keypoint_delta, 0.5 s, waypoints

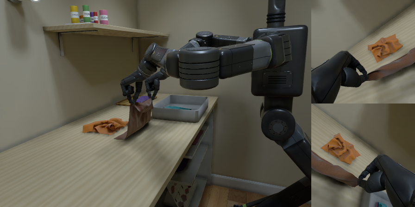R -28 242 1133, -12 99 -2, -92 -10 38, 0, tips 15 37 125, 17 50 125, 6 45 63, -10 43 56, -22 42 51. L -100 209 913, -6 99 10, 92 10 -37, 0, tips 16 -41 125, 16 -55 126, 7 -45 63, -10 -43 56, -22 -42 51. Base. Camera 1191, 0 24 97, 100 2 0

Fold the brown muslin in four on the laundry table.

R524529492527499488526504488t504530486i506471485m500500500r500500500l500500501 L530534489526499489526503489t502472486i505527486m500500500r499500500l501501500 B500500500
